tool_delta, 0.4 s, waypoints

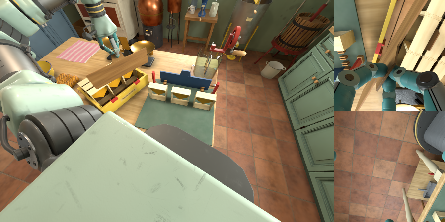R 531 264 -88, 0 100 0, -85 0 53, 142, tips 0 -82 147, 71 41 147, -71 41 147. L -248 318 508, 3 100 -2, -98 2 -18, 0, tips 0 5 146, 9 -6 147, -6 -4 146. Base. Head 32 59. Camera 1401, 0 86 51, 100 0 0

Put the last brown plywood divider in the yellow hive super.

R500500500500500500500t500500500m500500500 L494560525499501481507t500485491i480513486m517510487 B500500500 E500500
